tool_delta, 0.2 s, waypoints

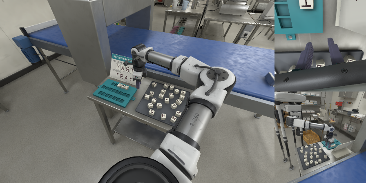R 9 498 546, 0 100 2, 23 -1 97, 33. Base. Head 2 46. Camera 559, 0 72 70, 100 0 0

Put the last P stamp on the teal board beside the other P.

R433499499501500487500 B500500500
